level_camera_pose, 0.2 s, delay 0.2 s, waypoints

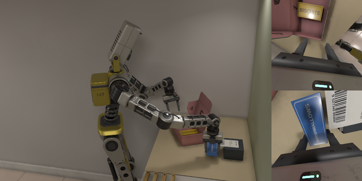R 391 1045 1464, 0 100 0, 96 0 -27, 60. L 208 951 1831, 18 97 -15, -98 16 -11, 60. Base. Camera 1897, -2 39 92, 100 6 0
R598761616500600500596500473060 L552738708518597485402516489060 B500500500

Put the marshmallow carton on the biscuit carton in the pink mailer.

R589755619501600500596500473058 L552738708518597484402516489060
